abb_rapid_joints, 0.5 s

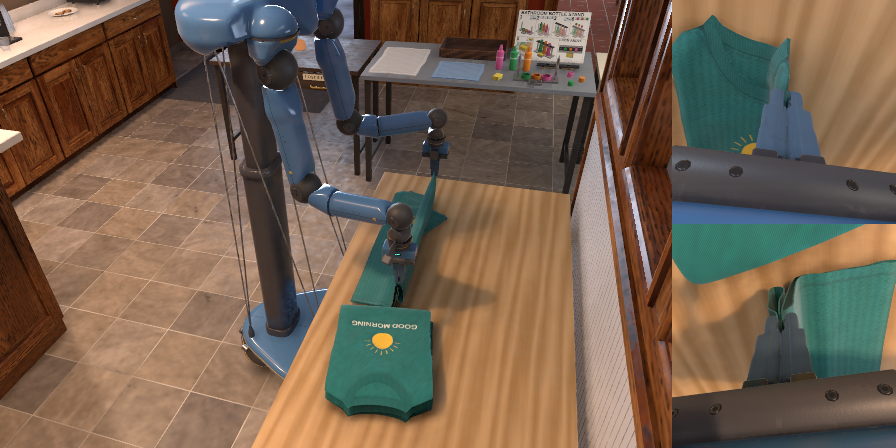R joints 16 4 93 0 -96 -106, 453 -320 929, 2 0 -100, -100 0 -2, 4. L joints 16 4 93 1 -96 -105, 455 318 929, 3 0 -100, 100 0 3, 4. Torso joints 843. Base. Camera 694 -1557 2034, -27 77 -58, 95 30 -4
T_ROB_R: MoveAbsJ [15.8,4.1,93.3,0.4,-96.2,-105.8], vmax, fine, tool0;
T_ROB_R: g_MoveTo 4.5;
T_ROB_L: MoveAbsJ [15.6,4.2,93.3,0.5,-96.1,-105.4], vmax, fine, tool0;
T_ROB_L: g_MoveTo 4.3;
Set_torso [842.9];
Set_base [0.0,0.0,0.0];

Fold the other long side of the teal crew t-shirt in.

T_ROB_R: MoveAbsJ [15.5,5.3,90.7,0.4,-94.9,-105.6], vmax, fine, tool0;
T_ROB_R: g_MoveTo 0.0;
T_ROB_L: MoveAbsJ [15.2,5.4,90.6,0.1,-94.8,-105.1], vmax, fine, tool0;
T_ROB_L: g_MoveTo 5.5;
